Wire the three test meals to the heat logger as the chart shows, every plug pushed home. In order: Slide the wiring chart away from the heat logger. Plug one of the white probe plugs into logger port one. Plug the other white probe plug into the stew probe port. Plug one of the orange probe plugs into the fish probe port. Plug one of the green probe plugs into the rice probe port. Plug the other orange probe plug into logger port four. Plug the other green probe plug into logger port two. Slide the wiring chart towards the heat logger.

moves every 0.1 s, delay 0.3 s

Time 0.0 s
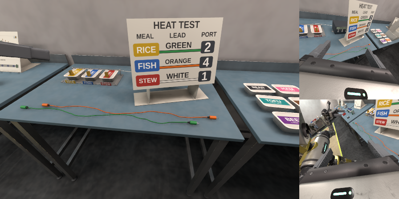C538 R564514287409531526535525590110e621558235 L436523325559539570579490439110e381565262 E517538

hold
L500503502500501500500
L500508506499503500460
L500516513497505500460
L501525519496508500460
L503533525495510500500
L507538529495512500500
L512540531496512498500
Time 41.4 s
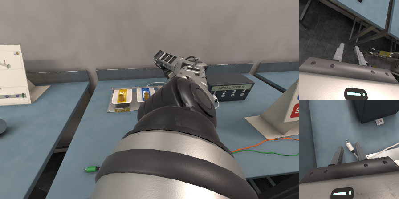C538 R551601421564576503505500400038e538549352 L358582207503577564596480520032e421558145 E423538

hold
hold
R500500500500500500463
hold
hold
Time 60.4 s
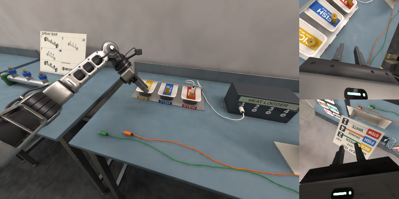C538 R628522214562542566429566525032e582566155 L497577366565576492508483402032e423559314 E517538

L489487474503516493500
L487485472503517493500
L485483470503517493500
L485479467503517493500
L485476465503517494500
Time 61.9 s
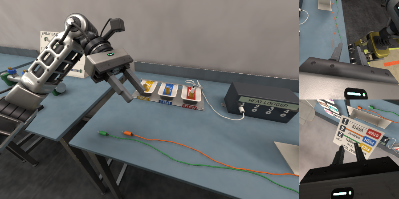C538 R628522214562542566429566525032e582566155 L493546312564560451445491417040e409558308 E517538

L524475461494494509500
L525479464495493511500
L526486468498492513500
L527492473501491515500
L526500479504492515500
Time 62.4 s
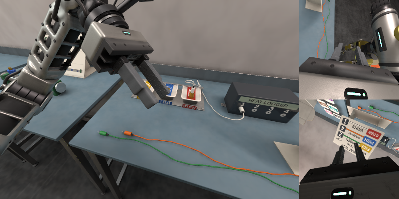C538 R628522214562542566429566525032e582566155 L506531290558563449453474415040e420548316 E517538

L524508484506493514500
L523515489509493514500
L522519493511494514500
L520522496512496513500
L519524498513497512500
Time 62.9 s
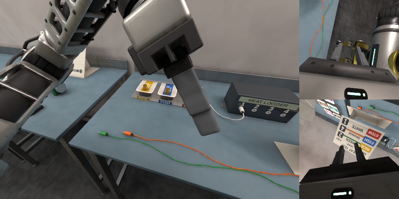C538 R628522214562542566429566525032e582566155 L519531277545580461474470408040e439530323 E517538

L518526501514498512500
L518527502514498512500
L517528503514498512500
L516529504514499512500
L515530505515500512500
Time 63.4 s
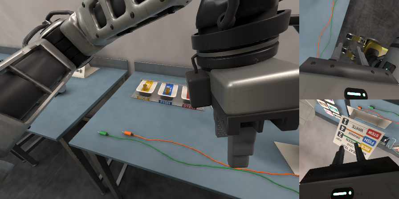C538 R628522214562542566429566525032e582566155 L530544276525596485486488402040e458518321 E517538

L514530506515500511500
L510531509514500511500
L505532513514500512500
L496534518514501512500e518496489
L489534522513501512500e511493491
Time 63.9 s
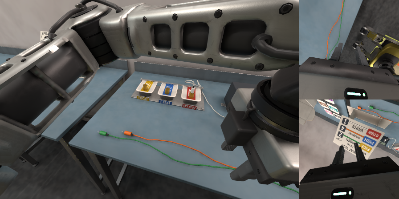C538 R628522214562542566429566525032e582566155 L538560279503599512487512402040e476512314 E517538

L480534527512501512500e505498496
L474533530511501512500
L469531532508501513500
L465528533506501513500
L462523533502500512500
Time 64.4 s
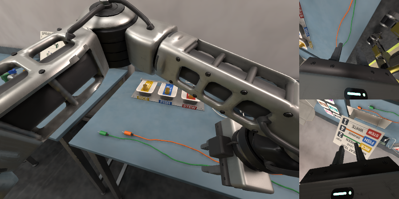C538 R628522214562542566429566525032e582566155 L533579291480591536481533407040e485511309 E517538

L460518531499500512500
L457512531496500512500
L456506530493499512500
L454501529490499512500
L455498527489499512500
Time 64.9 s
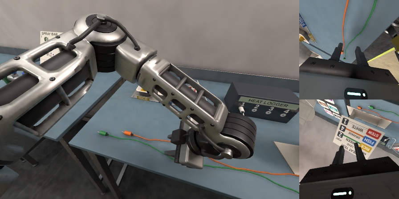C538 R628522214562542566429566525032e582566155 L513592308460582541472532409040e478516314 E517538

L459495523489499511500
L465494519490499509500
L475495514493499506500
L485497508495499504500
L494499504
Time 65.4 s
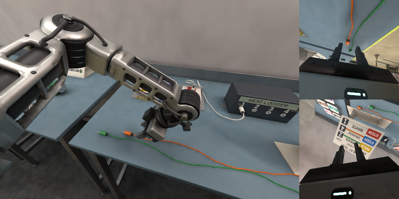C538 R628522214562542566429566525032e582566155 L489591323443578525469508405040e459516320 E517538

hold
L500500500
hold
L500500500
L498503501
L495507502500500500492
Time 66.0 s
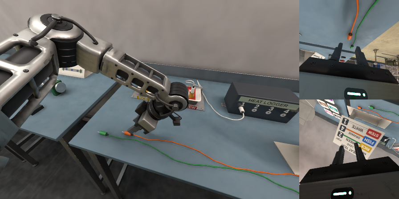C538 R628522214562542566429566525032e582566155 L483590326439577519470500405040e453516321 E517538

L492512503
L490517504500500500496
L489520504
L490519503
L494516502
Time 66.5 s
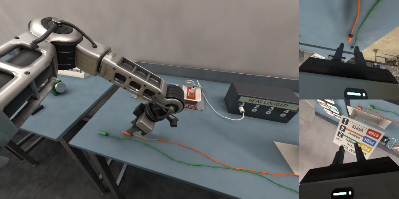C538 R628522214562542566429566525032e582566155 L481594327439577519470500405029e452517321 E517538

L497514501
L499510500
L499506500
L500502500500499500500
hold
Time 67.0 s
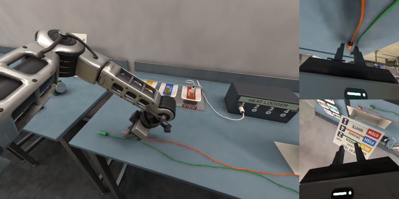C538 R628522214562542566429566525032e582566155 L477603328439576519470500405029e450522322 E517538

hold
L500501500500500500471
hold
hold
hold
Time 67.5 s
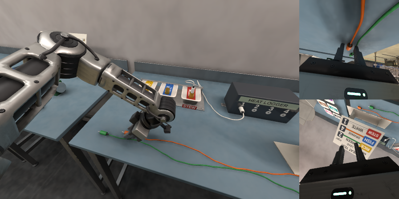C538 R628522214562542566429566525032e582566155 L477604328438576519471500404029e450523322 E517538

hold
hold
L500498501
L499493501
L497486502
L494480504499500499500
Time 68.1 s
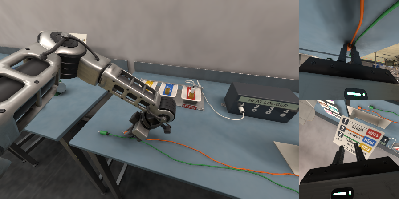C538 R628522214562542566429566525032e582566155 L477604328438576519471500404014e450523322 E517538

L486477510498500499500e480481496
L478476516497501498500
L469479522497501498500
L462482527497501498500
L458484530497501499500
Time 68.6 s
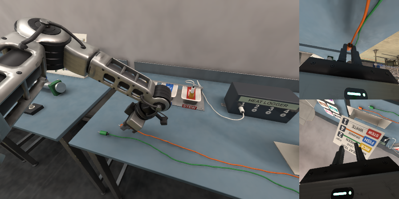C538 R628522214562542566429566525032e582566155 L473594331439578518470499405014e445518321 E517538

L457486530
L456487530500502501500
L455489530501503501500
L455491529502503501500
L454492529502503500500e470507485
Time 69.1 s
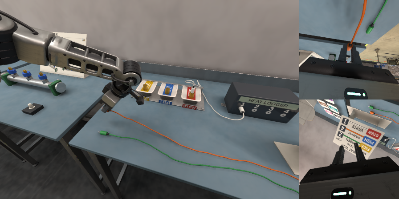C538 R628522214562542566429566525032e582566155 L451585346442580515469495405014e423512316 E517538

L454493529502503500500e471511485
L454494529502502500500e473516486
L454496529502502501500
L454498528502503501500
L459498526503503502500e487512492
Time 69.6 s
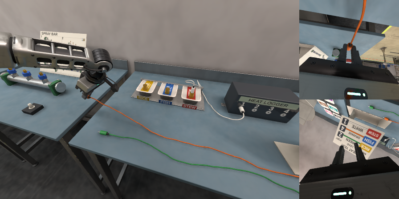C538 R628522214562542566429566525032e582566155 L426581362443580520463497407014e406515308 E517538

L465499522503503502500
L475500516502502502500
L485499510502501502500
L494500505
hold
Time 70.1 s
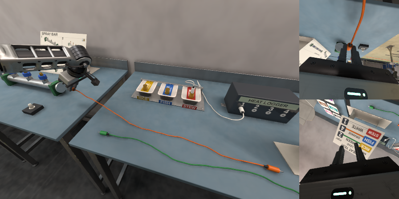C538 R628522214562542566429566525032e582566155 L404580376442578525459500409014e398522303 E517538

L500500500
hold
L501499500
L504500500501500498500
L508499501502500496500
L515499502504500493500
L521498504506499489500
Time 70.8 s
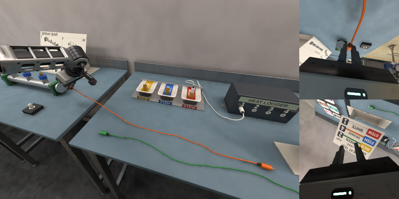C538 R628522214562542566429566525032e582566155 L402580378441576527459500409014e398522303 E517538

L527498504507499486500
L531498504507499484500
L533498504506500483500
L532497504506499482500
L532498503505499482500
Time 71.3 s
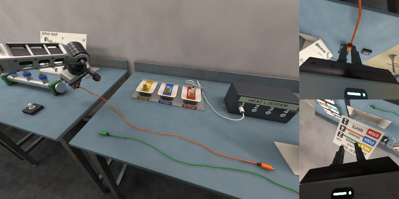C538 R628522214562542566429566525032e582566155 L411579379454582533461514409014e397522302 E517538

L531498503504499482500
L531498503503499481500
L531497503502499481500
L531498502501499482500e501500501
L532498502500499482500e501498500
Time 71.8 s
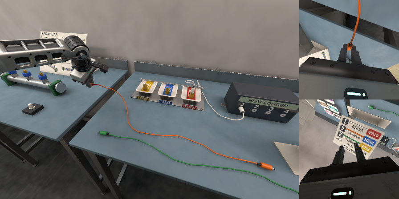C538 R628522214562542566429566525032e582566155 L428578381481589541471535411014e395524301 E517538

L532497502499499481500
L531497502498499481500
L532498502497499481500
L534498501496499482500
L535497501495499482500
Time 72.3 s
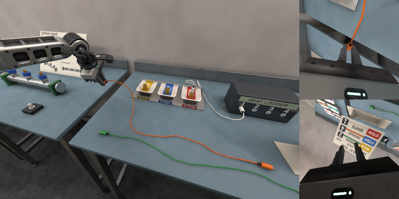C538 R628522214562542566429566525032e582565155 L446576382512590542487543411014e396524302 E517538

L537497501494499483500
L540498501492499483500
L544498501491499484500
L547498501490499485500
L549498500489499485500
